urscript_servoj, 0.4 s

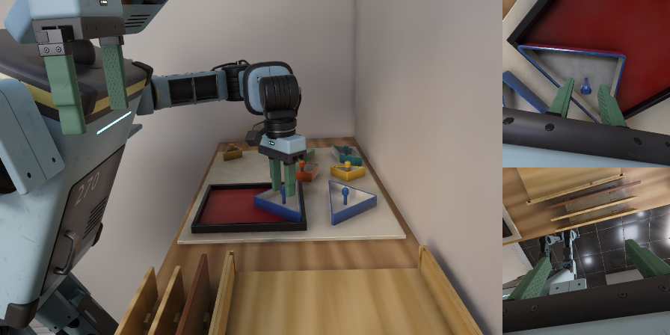R joints 40 130 23 120 -36 98 -143, 281 -329 1231, 0 0 -100, 0 -100 0, 110. L joints 116 33 -87 108 90 -93 -67, 466 118 957, 1 0 -100, -61 79 -1, 36. Torso joints 416. Base. Camera 485 -786 1315, -9 94 -32, 100 7 -6
servoj([0.7025, 2.2763, 0.4034, 2.0961, -0.6241, 1.7062, -2.4875]) # right
rq_move(0) # right
servoj([2.0187, 0.5717, -1.5204, 1.8828, 1.5784, -1.6158, -1.1685]) # left
rq_move(171) # left
set_torso([0.416])
set_base([0.000, 0.000, 0.0000])

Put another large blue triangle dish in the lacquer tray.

servoj([0.7011, 2.2767, 0.4035, 2.0953, -0.6244, 1.7058, -2.4880]) # right
servoj([2.0594, 0.5307, -1.4876, 1.7385, 1.6143, -1.6641, -1.0854]) # left
set_base([0.000, 0.000, 0.0001])
